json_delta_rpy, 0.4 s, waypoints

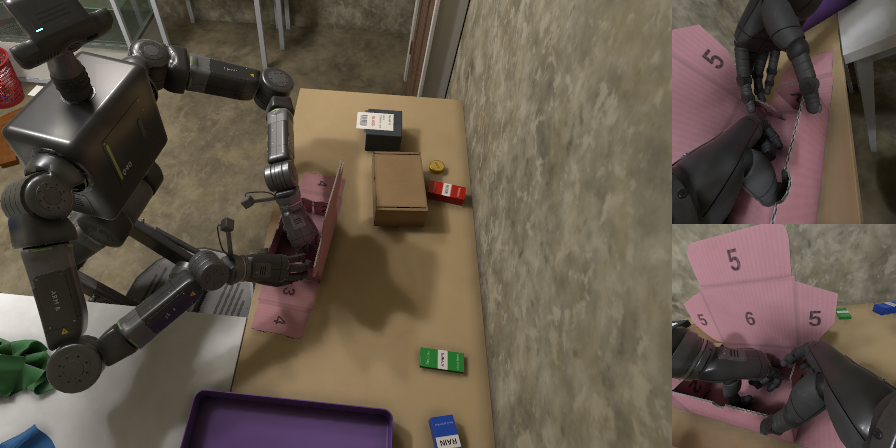R 456 -61 71, 9 71 -70, 100 -3 9, 88, tips 16 -9 123, 20 87 128, 8 100 125, -16 99 121, -27 95 107. L 462 -1 -2, 0 -1 -100, -66 75 -1, 18, tips 17 -23 106, 17 -69 107, 6 -44 74, -10 -41 66, -21 -39 60. Base. Camera 715 -626 1053, -14 57 -81, 97 25 1

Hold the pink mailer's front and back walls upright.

{"right": {"position": {"x": 2.0, "y": -0.4, "z": -1.7}, "rotation": {"roll": 0.3, "pitch": 0.4, "yaw": -0.2}, "grip": 0.82, "thumb": {"thumb_x": -0.5, "thumb_y": 6.4, "thumb_z": 2.1}, "index": {"index_x": 1.0, "index_y": 9.7, "index_z": -2.1}, "middle": {"middle_x": -2.2, "middle_y": -0.7, "middle_z": -0.1}, "ring": {"ring_x": 3.0, "ring_y": 0.5, "ring_z": 0.4}, "little": {"little_x": 0.0, "little_y": 4.9, "little_z": -1.8}}, "left": {"position": {"x": -2.4, "y": 0.9, "z": -11.7}, "rotation": {"roll": 1.1, "pitch": 1.0, "yaw": 0.0}, "grip": 0.26, "thumb": {"thumb_x": 0.0, "thumb_y": -1.0, "thumb_z": 0.0}, "index": {"index_x": -2.8, "index_y": -13.4, "index_z": 5.9}, "ring": {"ring_x": -0.1, "ring_y": 0.2, "ring_z": -0.7}, "little": {"little_x": 0.2, "little_y": -0.1, "little_z": 0.1}}, "base": {"forward": -0.1, "left": 0.0, "turn_left": 0.0}}
